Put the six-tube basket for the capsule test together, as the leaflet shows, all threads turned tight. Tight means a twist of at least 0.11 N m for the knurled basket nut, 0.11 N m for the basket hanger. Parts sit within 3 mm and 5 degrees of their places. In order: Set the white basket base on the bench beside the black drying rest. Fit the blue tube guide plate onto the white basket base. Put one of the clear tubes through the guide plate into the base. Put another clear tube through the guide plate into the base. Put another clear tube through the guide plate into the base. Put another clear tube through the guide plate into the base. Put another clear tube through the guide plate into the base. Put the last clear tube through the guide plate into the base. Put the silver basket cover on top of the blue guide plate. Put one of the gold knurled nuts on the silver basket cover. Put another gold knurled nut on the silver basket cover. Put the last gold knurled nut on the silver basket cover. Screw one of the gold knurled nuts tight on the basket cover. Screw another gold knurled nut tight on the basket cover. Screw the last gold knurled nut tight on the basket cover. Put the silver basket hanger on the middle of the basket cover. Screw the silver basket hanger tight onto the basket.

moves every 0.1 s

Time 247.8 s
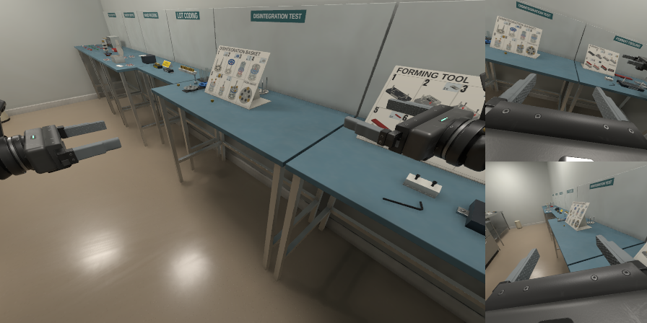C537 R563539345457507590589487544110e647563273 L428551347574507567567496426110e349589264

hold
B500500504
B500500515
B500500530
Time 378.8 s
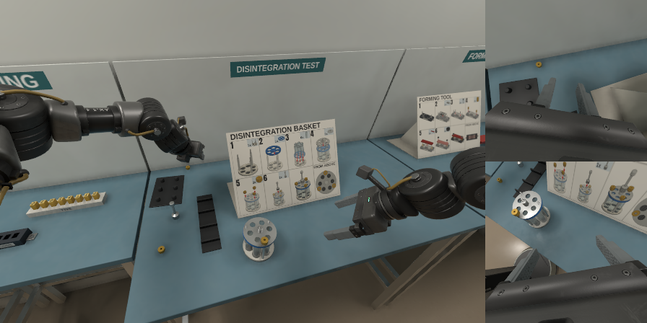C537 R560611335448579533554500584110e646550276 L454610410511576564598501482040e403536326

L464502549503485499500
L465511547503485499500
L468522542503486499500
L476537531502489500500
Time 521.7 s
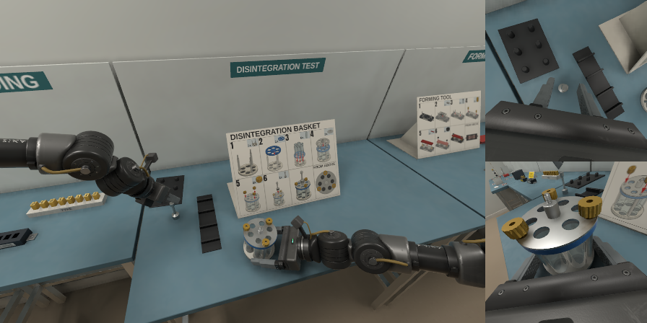C537 R510643335413539529531500595095e625591291 L440622365523585548590500457045e373538308

L501513500
L500525499
L500535499
L499540500
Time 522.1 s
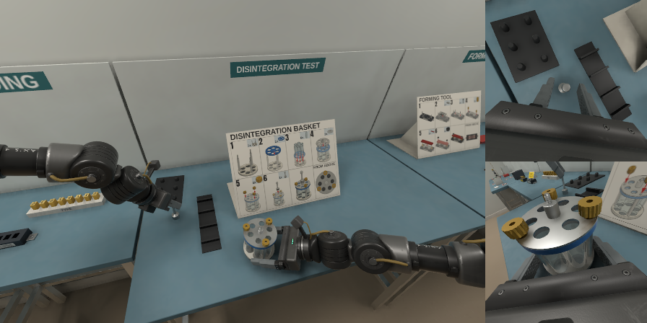C537 R510643335413539529531500595095e625591291 L441631365523585548590500457045e373543310

L500538500
L500528499
L500518499e503508503
L500508500e502503502
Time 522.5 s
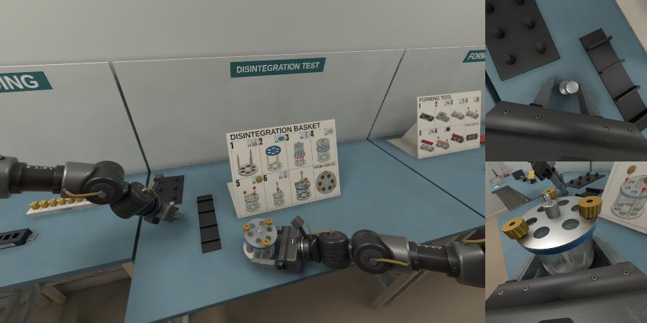C537 R510642335413539529531500595095e625591291 L440643365523585548590500457045e374551312

hold
hold
L500500499499500500460
L500500499499500500460
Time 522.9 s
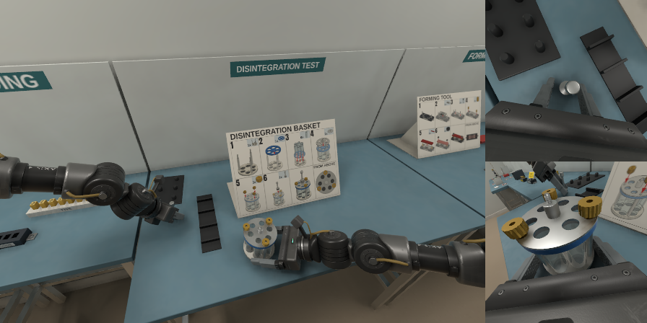C537 R510642335413539529531500595095e625591291 L440643365523585548590500457045e375551312

L500499500500500500460
L500500500500500500466
hold
hold
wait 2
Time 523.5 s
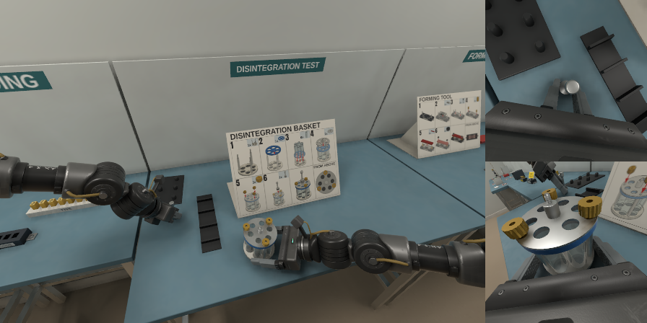C537 R510642335413539529531500595095e625591291 L440643365523585548590500457024e375551312

L501491500
L504482499
L516471494
L530468488
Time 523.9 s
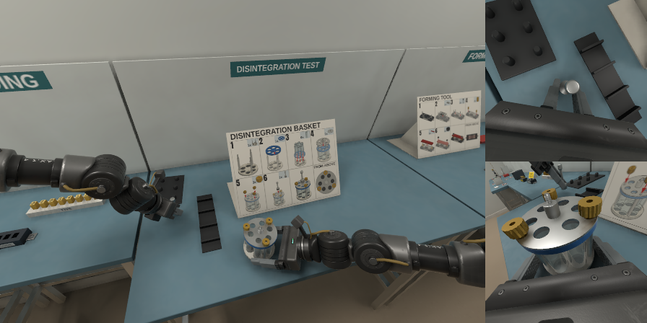C537 R511642335413539529531500595095e625591291 L444636363523585548590500457024e376547312

L543470483e533473520
L550477480
L554481478
L555483478
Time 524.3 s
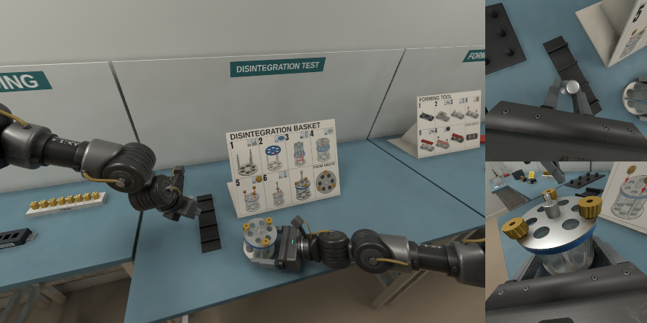C537 R510642335413539529531500595095e625591291 L463627356523585548590500457024e390538321

L554482478e562475521
L554482478e566474517
L554482478e568473511
L554482478e568475506
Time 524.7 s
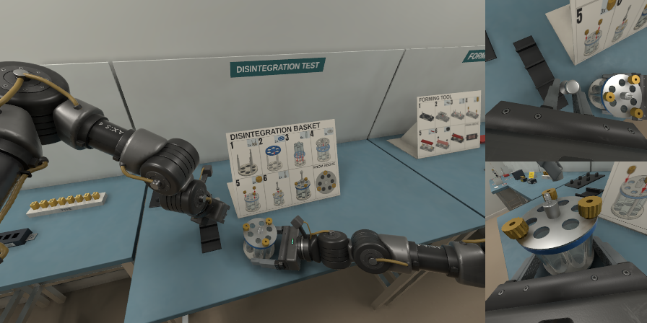C537 R510642335412539529531500595095e624591291 L484620347523585548590500457024e415528327

L553482478e567476500
L554482478e566478496
L552484478e562481492
L548486480e555485489
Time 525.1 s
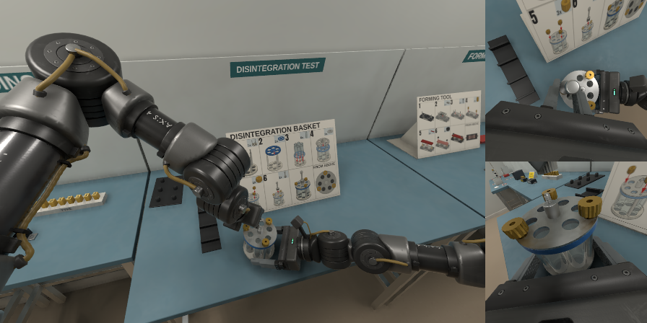C537 R510642335412539529531500595095e624591291 L505613338523585547590500457024e441520326

L534497485e539496493
L519508493e523507499
L506510498e509508502
Le502503501
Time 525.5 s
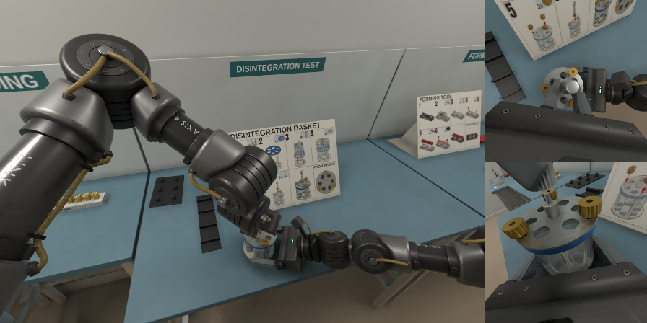C537 R510642335412539529531500595095e625591291 L513615336523585547590500457024e453520325

hold
hold
hold
L500501500
L500502500
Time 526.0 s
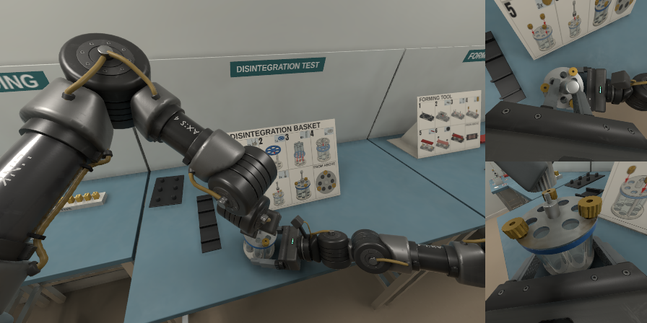C537 R510642335412539529531500595095e625591291 L512615336523585547590500457024e453520325

L500504500
L499504500
L499504500
L500503500
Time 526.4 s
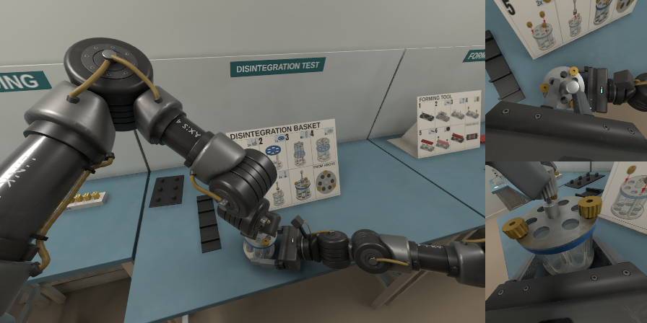C537 R510642335412539529531500595095e625591291 L512617336523585547590500457024e453521325

L500502500
hold
hold
L500500500500500500512
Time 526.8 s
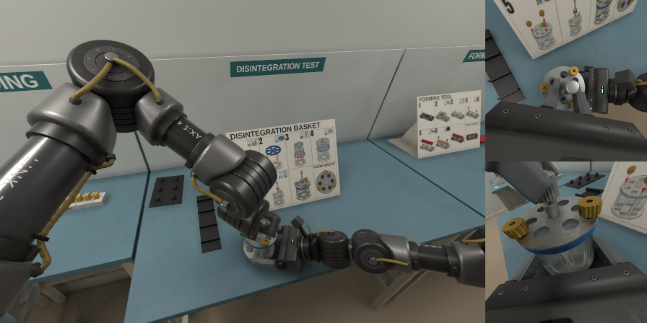C537 R510642335412539529531500595095e625591291 L513617336523585547590500457024e453522325

hold
hold
hold
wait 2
L499501499494500503500
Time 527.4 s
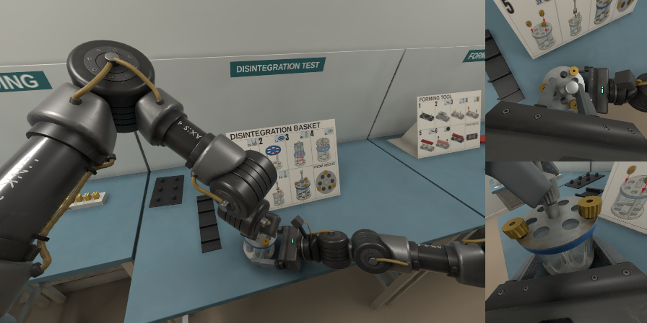C537 R510642335412539529531500595095e625591291 L513617336523585547590500457036e453522325

L499501499488500506497
L499502499483500508500
L499502499480500509500
L499502499478500510500
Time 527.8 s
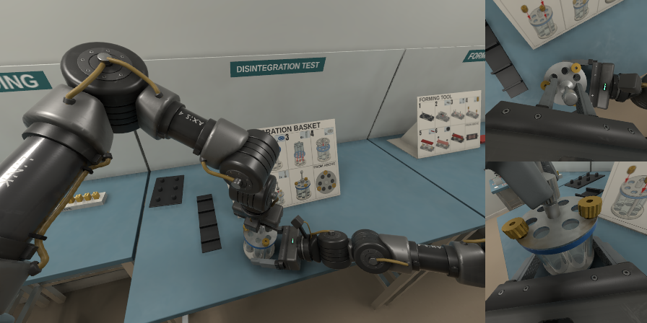C537 R510642335412539529531500595095e625591291 L512618335512596526590500457033e451523326

L499501499478500510500
L500502498480500509500
L499501498484500508500
L499501498490500505500
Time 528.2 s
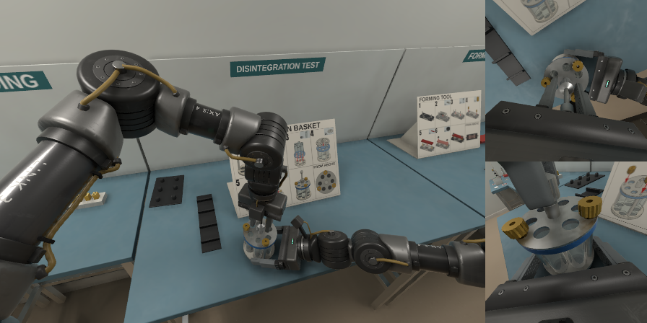C537 R510642335412539529531500595095e625591291 L512619335501600501590500457033e455525326

hold
hold
hold
L500500500500476500500e500502501
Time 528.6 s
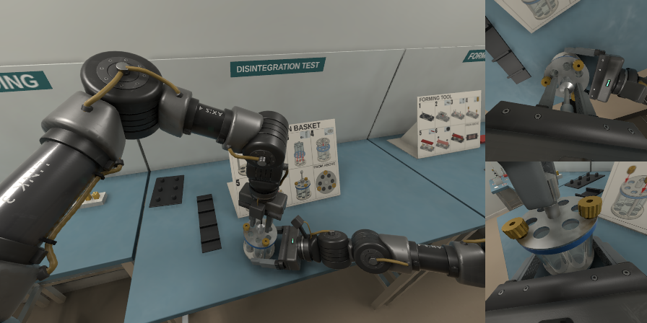C537 R510642335413539529531500595095e625591291 L512619335500600500591500458033e456525326

L500500500500452500500
L500500501500437500500
L500500500500437500500e499505502
L500499500500436500500
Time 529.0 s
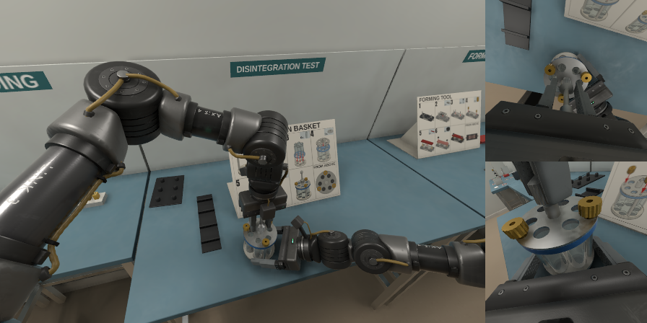C537 R510642335413539529531500595095e625591291 L512619335500600499596500528033e455529327

L500499500500436501500e501498499
L500500500500436501500e500501500
L500500500500437500500e503496498
L500500499500436500500e500500500
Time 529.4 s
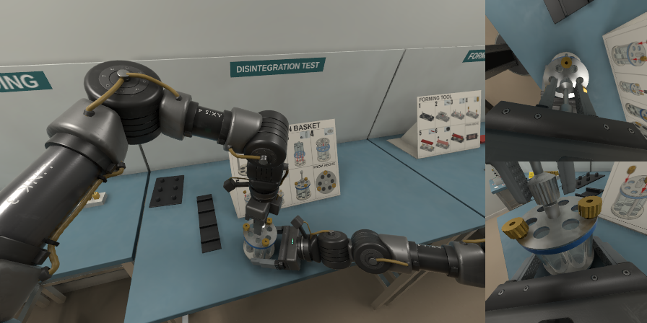C537 R510642335412539529531500595095e625591291 L512619335500600500533500594033e455528327

L499500500500435500500e500500500
L500500500500435500500e500501500
L500500500500437500500
L500500500500436500500e501500500
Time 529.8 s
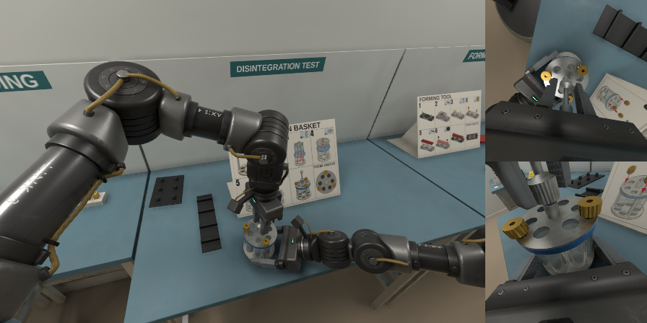C537 R510642335413539529531500595095e625591291 L512619335500600500449500586033e455529327

L499500500500444500467
L500499500500484500500e502494498
L500500499500529500500
L500500500500558500500
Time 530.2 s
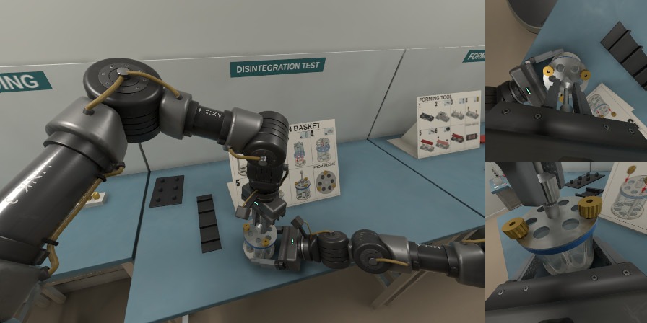C537 R510642335413539529531500595095e625591291 L512619335500600500444500583024e455527327

L500500500500565500500e504485494
L500500500500565500500
L500500500500565500500
L500500500500564500500e506485492
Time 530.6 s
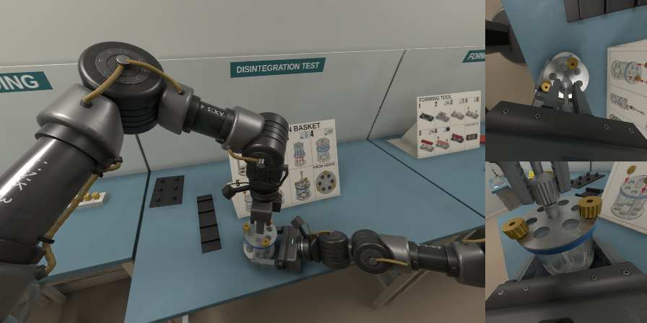C537 R510642335413539529531500595095e625591291 L512619335500600500517500599024e457522325

L500500500500565500500
L499500500500565500500
L499500500500565500500e507486492
L499500500500565500500
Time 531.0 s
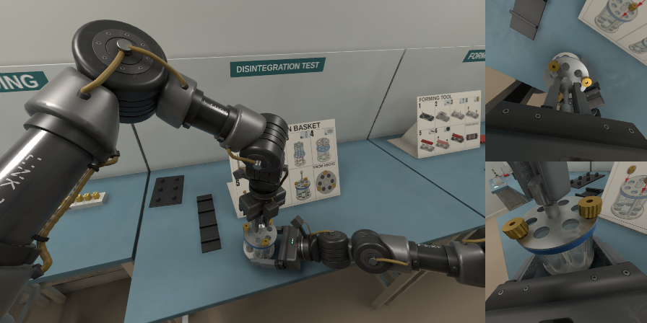C537 R510642335413539529531500595095e624591291 L512619335500600500591500541024e459517322

L499500500500565500500
L499500500500566500500e504494495
L499500500500565500500e501499499
L499500500500565500500
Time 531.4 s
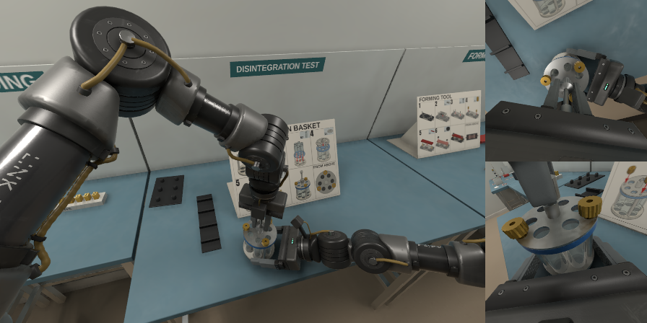C537 R510642335412539529531500595095e624591291 L512619335500600500590500456024e461514319

L499500500500564500500e499501501
L499500500500565500500
L499500500500566500500e498502502
L499500500500565500500e499501501
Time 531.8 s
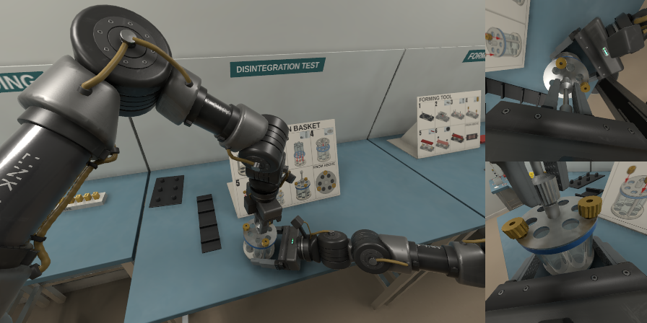C537 R510642335412539529531500595095e624591291 L512619335500600500524500403024e462513319

L499500500500565500500e498501501
L499500500500565500500e499501501
L499500500500565500500
L499500500500565500500e499501501
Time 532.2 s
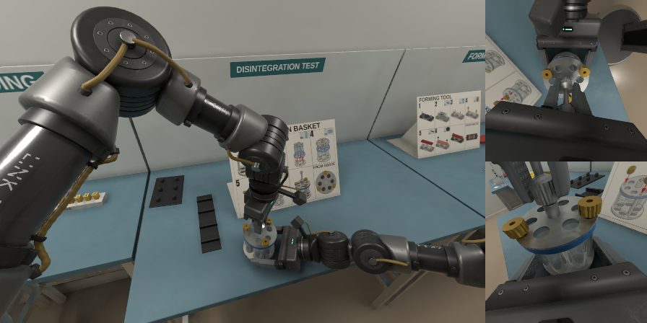C537 R510643335412539529531500595095e624591291 L512619335500600500441500419024e461514319

L499500500500565500500
L499500500500565500500
L499500500500561500500
L499500500500541500500
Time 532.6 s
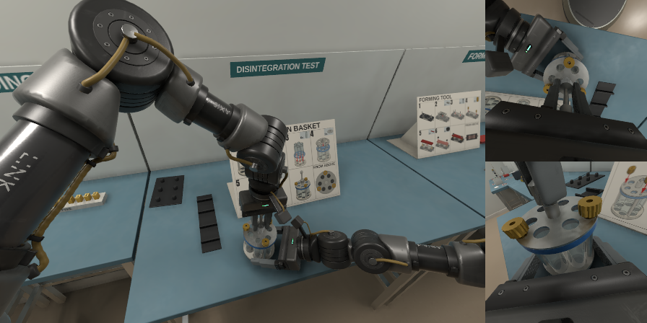C537 R510642335413539529531500595095e624591291 L512619335500600500402500481024e463511318

hold
hold
hold
L499500500500476500511
